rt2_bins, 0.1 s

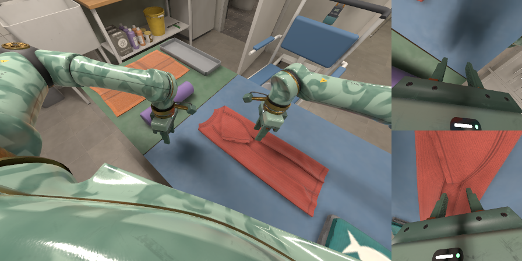R 462 -127 862, -17 -3 -98, 98 12 -17, 44. L 339 192 861, -16 -2 -99, -98 -12 16, 44. Base. Camera 152 22 1302, 47 16 -87, 32 -95 0

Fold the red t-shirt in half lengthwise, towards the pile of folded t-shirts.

0 129 128 128 128 128 125 152 128 127 128 128 128 130 154 128 128 128
